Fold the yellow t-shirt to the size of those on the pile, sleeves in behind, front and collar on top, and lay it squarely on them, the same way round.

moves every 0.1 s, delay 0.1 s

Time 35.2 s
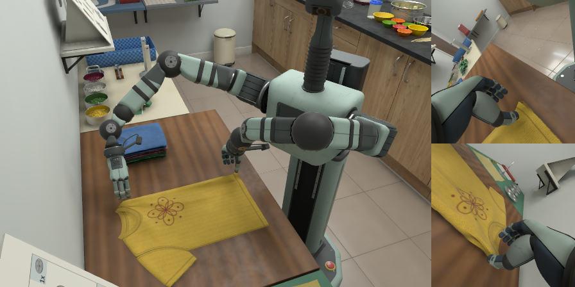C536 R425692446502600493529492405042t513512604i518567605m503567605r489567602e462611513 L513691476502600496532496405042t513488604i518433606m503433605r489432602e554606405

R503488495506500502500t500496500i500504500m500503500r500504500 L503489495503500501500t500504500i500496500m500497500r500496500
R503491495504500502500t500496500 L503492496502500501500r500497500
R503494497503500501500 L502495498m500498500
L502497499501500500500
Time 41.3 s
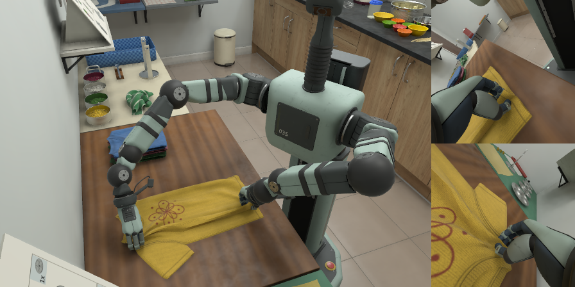C536 R440705407500600500535500406004t514538599i517553603m504555604r489556602e467623481 L526704438499600500532501405003t514462600i517448603m503445603r489444602e578615380

R501500502t500500501i500497500r500496500 Lt500503502m500501501r500504500
Rt499498501i500498500r500497500 L501501501t500504502i500500501r500503500
Rt499496502i500500501m500500501r500497500 Lt500505502i500499501m500500501r500503500
Rt499495502 Lt500505502
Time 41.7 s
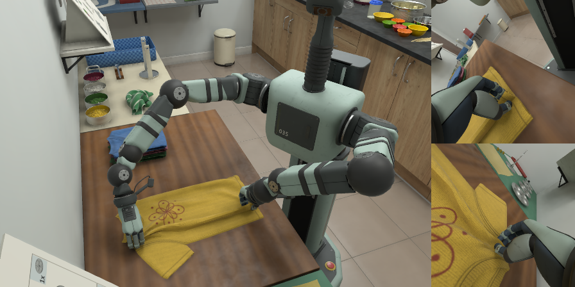C536 R440705407500600500535500406005t514536601i518552604m504553604r489552602e467623481 L526704438499600500532501405005t513466602i517450604m503446604r489449602e578615380

Rt499497501 Li500498501r500502500
Rm500499500r500498500 Lt499504501r500500499
R501501502t500501500i500499500 Lt499505501i500497501m500499501r500498500
Rt501508498i500495499m500497500 L501502501t499504501m500498501
R500501502t502515494i500491497m500495498 Lt500496499i500501500m500500501r500501500
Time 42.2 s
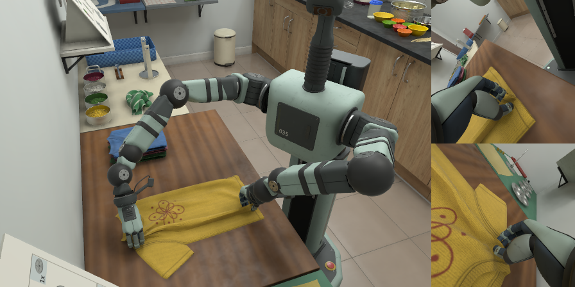C536 R440705407500600500535500406007t513533602i518552605m504553604r489550603e467623481 L526704438499600500532501405009t513470603i517449604m503447604r489449602e578615380

Rt501516493i499490496m500495498 L501502501t501488496i500505498m500502499
Rt501515493i499490496m500495498r500499500 Lt502480492i500510497m500505499
R501500502t502521488i499486494m500493497 L501502501t504473485i499516493m500508497
Rt503522488 Lt504474484i499516493m501508497
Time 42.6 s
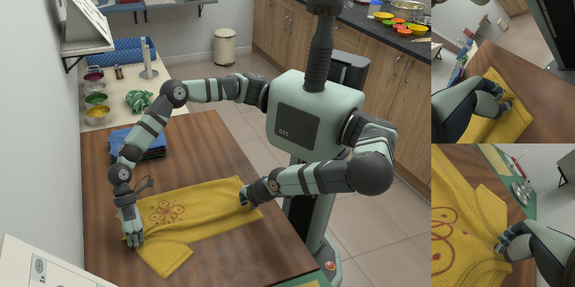C536 R440705408500600500535500406002t513536602i517551604m503550604r489549603e466623482 L526704439499600500532500405000t513463601i517451604m503450604r489451602e578615380

Rt504526485i500483493m500491497r500499500 Lt505474484i499517492r500501500
R500500502t504526484i500482492 L501501501i501518492m501507497r500502500
Rt504527483i499481492m501490496r500498500 Lt505473483
Rt503527483i497480492 Lm500508497
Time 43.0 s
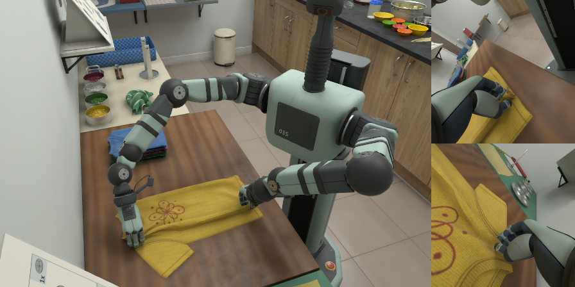C536 R440705408500600500535500406000t515537602i521551604m503550604r489548603e466623482 L526704439499600500532500405000t514462601i519451604m504450603r489452602e577615381

Rm501490495r500498499 L501501501i499519492r500501500
Rt502529482i492484493m500489495r500498499
Ri493483492 Lt505473483r500501500
R500501501i496482491 Li501520491m500508497
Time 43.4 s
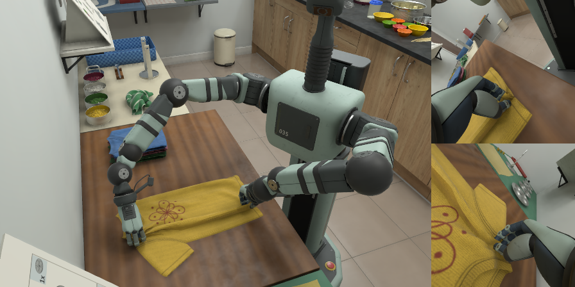C536 R440705408500600500535500406000t513537602i518549605m503550605r489546602e466622482 L526704439500600500532500405000t512462601i515451604m504451603r489453602e577615381

R500501501t505529482i499480491m501489495r500499500 L501502500
Rm501488495 Lt505472483r500501500
hold
Ri500479490r500499500
